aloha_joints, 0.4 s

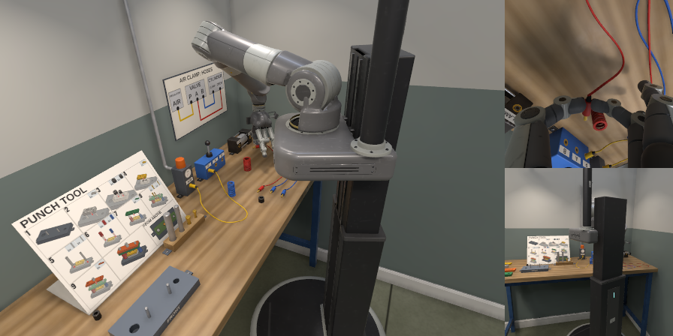R joints 30 71 -54 101 52 70 102, 251 -477 83, 1 12 -99, -52 85 10, 6, tips 0 -17 157, 30 94 177, 0 13 159, -30 103 173. Torso joints 961. Base. Camera 142 784 693, 11 -86 -50, -99 -9 -6
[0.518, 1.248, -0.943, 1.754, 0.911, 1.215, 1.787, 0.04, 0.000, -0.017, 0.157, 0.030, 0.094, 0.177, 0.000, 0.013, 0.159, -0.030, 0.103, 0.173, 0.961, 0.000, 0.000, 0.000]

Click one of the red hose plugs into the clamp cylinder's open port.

[0.733, 1.425, -1.028, 1.330, 0.852, 1.465, 2.301, 0.00, 0.000, 0.004, 0.144, 0.030, 0.094, 0.176, 0.000, -0.020, 0.135, -0.030, 0.098, 0.175, 0.961, 0.000, 0.000, 0.000]
